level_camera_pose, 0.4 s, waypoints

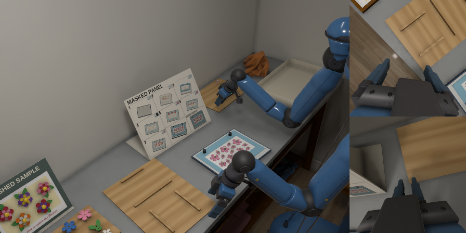R 193 1036 1548, -34 88 34, 71 0 70, 22. L 93 984 826, -42 91 4, 8 0 100, 94. Base. Camera 1107, -3 59 81, 100 4 0
R548759637466588534571500570022 L523746456458591504508500600094 B500500500

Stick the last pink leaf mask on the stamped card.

R551760673470586541581500559022
